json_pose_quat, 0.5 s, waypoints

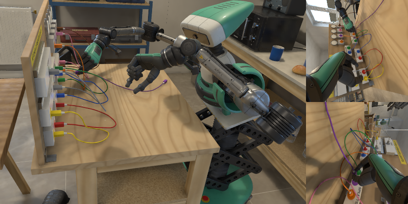R 708 -110 71, 74 1 -67, -1 100 0, 3, tips 15 33 124, 16 57 126, 6 45 63, -10 42 56, -22 42 51. L 551 268 181, 66 25 -71, -35 94 0, 18, tips 15 -24 124, 15 -70 125, 6 -44 74, -10 -40 66, -22 -39 60. Base. Camera 715 1016 569, -26 -83 -50, -96 25 9
{"right": {"position": [0.708, -0.110, 0.071], "rotation": [0.404, -0.006, 0.915, 0.001], "gripper": 0.003, "thumb": [0.015, 0.033, 0.124], "index": [0.016, 0.057, 0.126], "middle": [0.006, 0.045, 0.063], "ring": [-0.010, 0.042, 0.056], "little": [-0.022, 0.042, 0.051]}, "left": {"position": [0.551, 0.268, 0.181], "rotation": [0.374, -0.163, 0.910, 0.069], "gripper": 0.018, "thumb": [0.015, -0.024, 0.124], "index": [0.015, -0.070, 0.125], "middle": [0.006, -0.044, 0.074], "ring": [-0.010, -0.040, 0.066], "little": [-0.022, -0.039, 0.060]}, "base": [0.000, 0.000, 0.000]}

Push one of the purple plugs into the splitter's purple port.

{"right": {"position": [0.752, -0.109, 0.063], "rotation": [0.406, -0.005, 0.914, 0.001], "gripper": 0.000, "thumb": [0.017, 0.042, 0.121], "index": [0.017, 0.048, 0.123], "ring": [-0.010, 0.043, 0.056], "little": [-0.021, 0.041, 0.051]}, "left": {"position": [0.550, 0.267, 0.181], "thumb": [0.015, -0.023, 0.124], "ring": [-0.010, -0.041, 0.065], "little": [-0.021, -0.039, 0.060]}}
